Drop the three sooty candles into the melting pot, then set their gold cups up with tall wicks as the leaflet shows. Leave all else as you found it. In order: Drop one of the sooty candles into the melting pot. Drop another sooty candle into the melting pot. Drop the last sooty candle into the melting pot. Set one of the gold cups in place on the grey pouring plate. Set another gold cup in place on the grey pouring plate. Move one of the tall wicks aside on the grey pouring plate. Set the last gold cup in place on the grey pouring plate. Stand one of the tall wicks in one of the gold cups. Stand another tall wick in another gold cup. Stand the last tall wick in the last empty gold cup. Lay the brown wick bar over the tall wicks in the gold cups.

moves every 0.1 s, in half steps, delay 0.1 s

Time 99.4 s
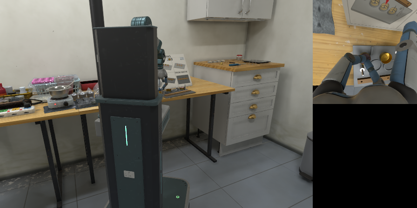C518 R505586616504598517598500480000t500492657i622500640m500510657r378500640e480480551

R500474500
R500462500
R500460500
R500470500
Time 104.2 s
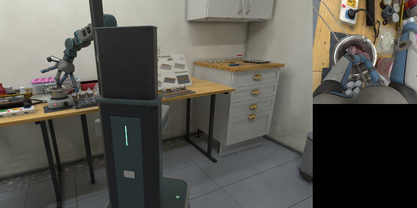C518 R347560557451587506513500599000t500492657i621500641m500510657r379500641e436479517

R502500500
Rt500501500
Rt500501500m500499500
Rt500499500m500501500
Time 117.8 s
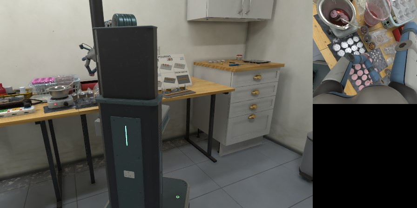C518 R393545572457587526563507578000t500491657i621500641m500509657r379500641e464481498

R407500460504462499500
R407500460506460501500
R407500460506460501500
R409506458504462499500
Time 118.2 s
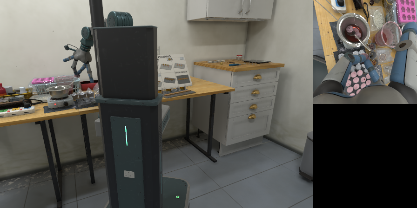C518 R373545563453587517538503592000t500491657i621500641m500509657r379500641e457478506

R413516457504464499500
R434536456504470501500
R460556460502480502500
R484560469500488502500
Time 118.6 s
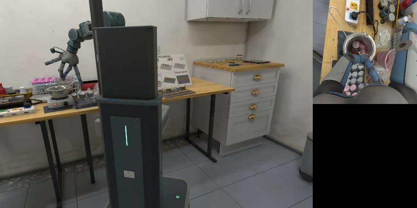C518 R355549553451587507513500599000t500491657i621500641m500509657r379500641e447478513

R499554480
R506534489
hold
hold
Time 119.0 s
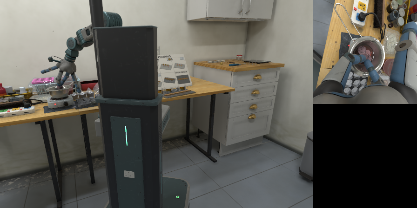C518 R353560548451587504508500600000t500491657i621500641m500509657r379500641e444478513

hold
hold
R500500500m500499500
Rm500499500
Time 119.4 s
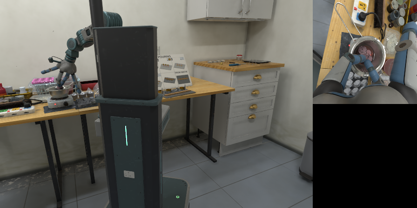C518 R353560548450587504508500600000t500491657i621500641m500509657r379500641e444478513

Rt500498500m500502500
Rt500496500m500504500
Rt500495500m500504500
Ri501500499r499500499
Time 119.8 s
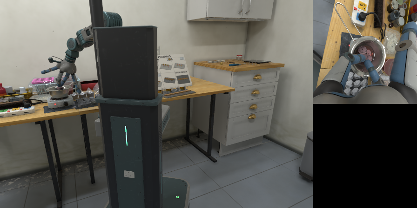C518 R353560548450587504508500600003t500489657i621500641m500511657r379500641e444478513

Ri502500498m500502500r498500498
hold
Ri502500498r498500498
hold
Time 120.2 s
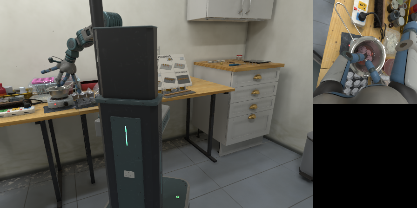C518 R353560548450587504508500600010t500485657i623500640m500514657r378500640e444478513

hold
R499486504500508500500
R499470508500518500500t500499500m500501500
R502454512500528500500
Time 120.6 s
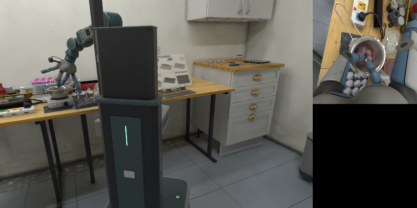C518 R353559549451587505510500599010t500485657i624500639m500515657r376500639e444478513

R508448517500534498500t500498500m500502500
R520450525502538498500t500499500
R538458530502538498500t500497500m500503500
R564472534500538500500
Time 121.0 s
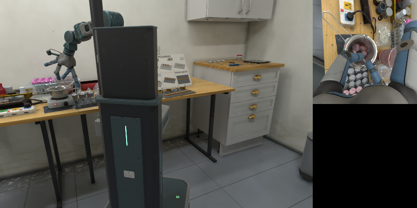C518 R355549553454587517533500594014t500484657i624500639m500516657r376500639e447477508

R583484539498536500500t500496500m500504500e542504464
R597494543498534498500
R601498541498534498500t500496500m500505500
R605500542498534498500t500497500
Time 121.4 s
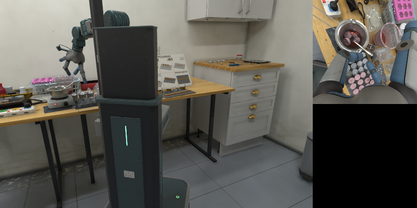C518 R371545561459587527556500583021t500480657i624500638m500520657r376500639e456478501

R605500542498532498500t500496500m500505500
R605502544498532498500t500497500
R605504544496534497500t500496500m500504500
R605504544496534497500
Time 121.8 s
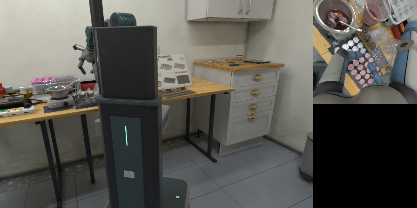C518 R393545570467588535574501567031t500475657i624500638m500525657r376500639e464482494

R605504544496534497500t500496500m500503500
R603506544496534497500
R603508542494534497500t500497500m500503500
R603510544494534499500
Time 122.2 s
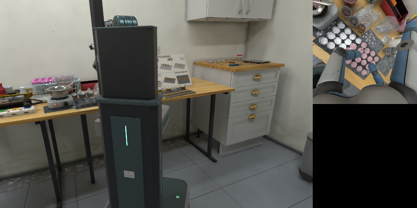C518 R416546579477589540588502547038t500471657i624500639m500528657r376500639e466485490

R603512544494534499500t500498500m500503500
R603512544494534499500
R603514544494536497500t500498500m500502500e478494525
R603518544492536497500t500499500e479488535
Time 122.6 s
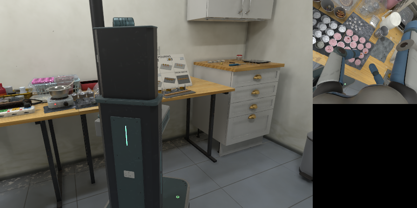C518 R437548588487591540597504524044t500469657i624500638m500531658r376500639e464486492

R601518543492536499500t500499500m500501500e485486544
R601520543492536499500e492482553
R601520543492536499500
R601522543492536499500
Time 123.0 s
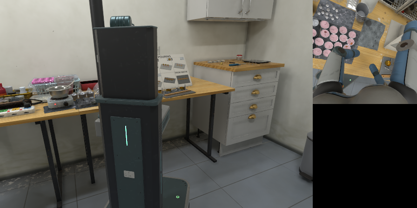C518 R459552597497593537600504497046t500467657i624500638m500532658r376500639e460483501

R601526543492536501500
R599532543490534502500
R595538542486534502500
R589546540481532505500
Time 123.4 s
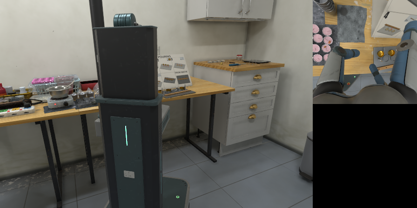C518 R481558606505596529596504472046t500467657i624500638m500533658r376500639e463479518

R580554536479528507500
R572558535476524509500
R564558532474522510500
R549548524478518509500
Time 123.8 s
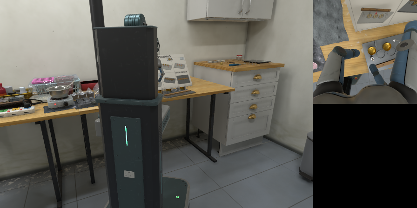C518 R498569613505599512587502452046t500467657i624500638m500533658r376500639e474478541

R534534515487512506500
R515516506493506503500
R506506501
hold
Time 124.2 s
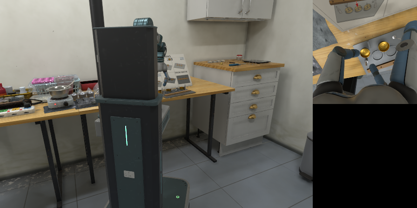C518 R506577616500600499582500443046t500467657i624500638m500533658r376500639e482481555

hold
hold
R500514500
R500530500
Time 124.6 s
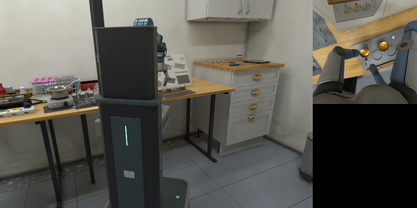C518 R506577616500600500582500443046t500467657i624500638m500533658r376500639e482481555

R500540500500502500500
R500542500
R498538500
R500530500
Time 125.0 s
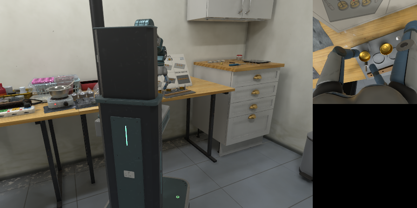C518 R506584616500600499582500442046t500467657i624500638m500533658r376500639e484482558

R500516500
hold
hold
Rt500505500m500495500
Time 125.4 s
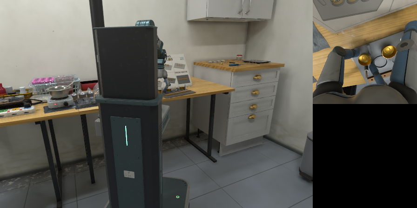C518 R506588616500600500582500442046t500467657i624500638m500533658r376500639e484483560

hold
Rt500505500m500495500
Rt500505500m500495500
Rt500505500m500495500
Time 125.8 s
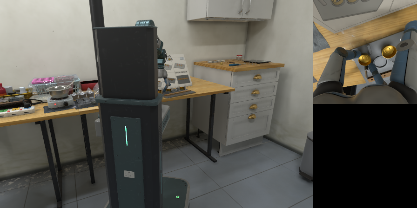C518 R506588616500600500582500442037t500472657i624500638m500528658r376500639e484483560

Rt500502499m500495498
Rt500502498i497500503m500495497r503500503
Ri496500504r504500504
Ri495500504r505500504
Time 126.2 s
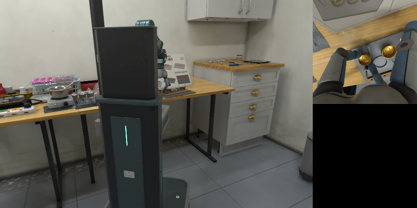C518 R506588616500600500582500442035t500473658i623500639m500527658r377500639e484483560

Ri496500503r504500503
hold
Ri494500504m500496499r505500504
R504492499500498500500i494500504r506500504
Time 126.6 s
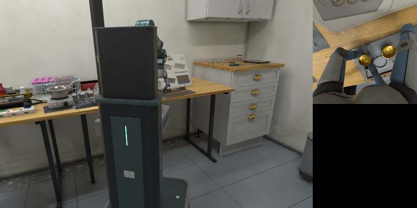C518 R506588616500600500582500442035t500473657i618500643m500527657r382500643e484483560

R510480498500492500500
R523474497500482500500
R537480497500472500500
R545492495500468500500
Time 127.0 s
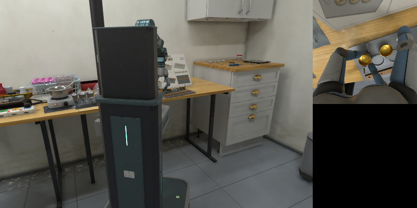C518 R508585616500600500585500448035t500473657i612500647m500527657r388500647e485482559

R545500495500466500500
R539506496500472500500
R529510496500480500500
R516510498500488500500
